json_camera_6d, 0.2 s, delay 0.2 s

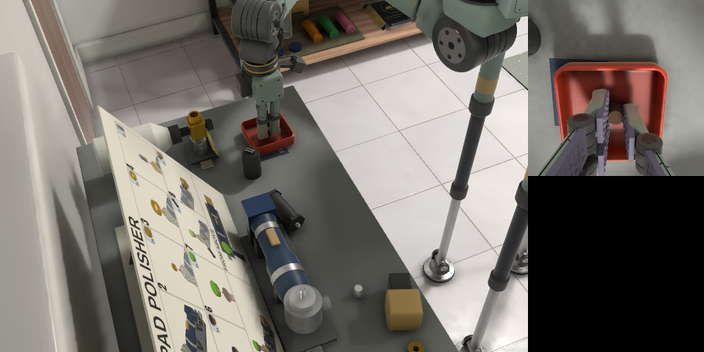R 5 -100 1250, 7 67 74, -37 -67 65, 12. Camera 884, -7 -67 -74
{"arm": {"position": [0.005, -0.100, 1.250], "rotation": [-0.925, 0.320, -0.203, -0.372, -0.667, 0.646], "gripper": 0.012}}

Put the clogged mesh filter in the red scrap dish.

{"arm": {"position": [0.005, -0.100, 1.250], "rotation": [-0.925, 0.320, -0.203, -0.372, -0.666, 0.646], "gripper": 0.022}}
